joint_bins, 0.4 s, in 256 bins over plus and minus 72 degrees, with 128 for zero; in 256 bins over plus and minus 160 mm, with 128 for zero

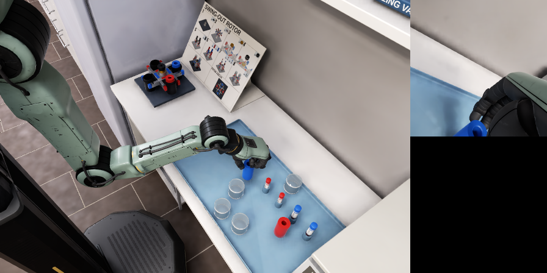R joints 29 -1 113 5 -73 -8, 523 -203 104, 2 -2 -100, 93 -36 2, 29, tips 20 31 149, 31 79 150, 8 79 150, -13 49 74. Torso joints 684. Base. Camera 91 -565 949, 36 51 -79, 81 -59 -2

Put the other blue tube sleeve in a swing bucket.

108 121 143 128 120 128 31 128 128 128 128 128 128 128 128 128 128 129 125 128 128 128 128
